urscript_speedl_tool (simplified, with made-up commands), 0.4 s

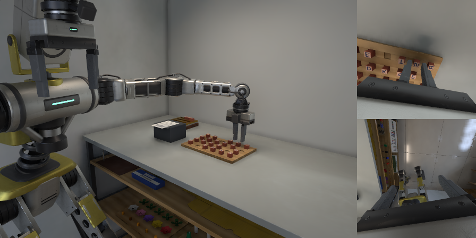R -215 60 490, 0 100 0, -45 0 -89, 110. L 264 349 1013, 0 100 0, 71 0 -71, 25. Base. Camera 396, 0 25 97, 100 0 0

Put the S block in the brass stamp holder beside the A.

right: speedl(in_tool([0.000, 0.000, 0.000, 0.00, 0.00, 0.00]), a=5)
right: rq_move(0)
left: speedl(in_tool([-0.001, 0.000, 0.032, 0.00, 0.00, 0.00]), a=5)
left: rq_move(198)
set_base([0.000, 0.000, 0.000])
